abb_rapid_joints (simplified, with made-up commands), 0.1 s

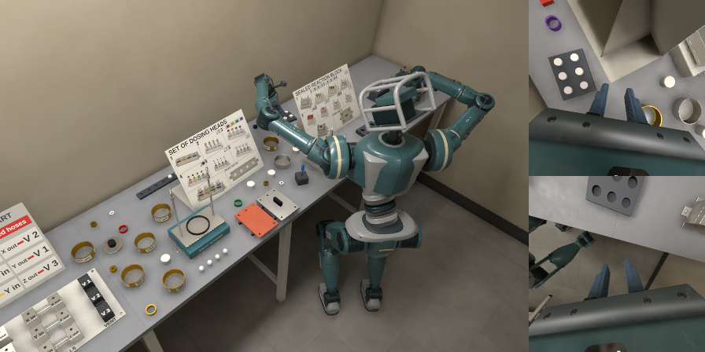R joints 119 55 -97 110 112 -101 -9, 400 -238 1005, 0 0 -100, 91 -42 0, 27. L joints 116 53 -122 62 -43 88 91, 530 363 954, -2 -47 -88, -100 4 1, 29. Torso joints 283. Base. Camera -1059 616 2094, 70 -7 -71, -10 -99 0
T_ROB_R: MoveAbsJ [119.0,54.7,-96.5,109.9,111.6,-100.7,-8.7], v10, fine, tool0;
T_ROB_R: g_MoveTo 27.0;
T_ROB_L: MoveAbsJ [116.4,52.8,-121.8,62.0,-43.4,88.0,91.5], v10, fine, tool0;
T_ROB_L: g_MoveTo 29.5;
Set_torso [283.5];
Set_base [0.0,0.0,0.0];

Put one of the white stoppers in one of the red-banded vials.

T_ROB_R: MoveAbsJ [119.0,54.7,-96.5,109.9,111.6,-100.7,-8.8], v10, fine, tool0;
T_ROB_L: MoveAbsJ [111.0,49.3,-121.4,56.0,-42.2,82.1,94.6], v300, fine, tool0;
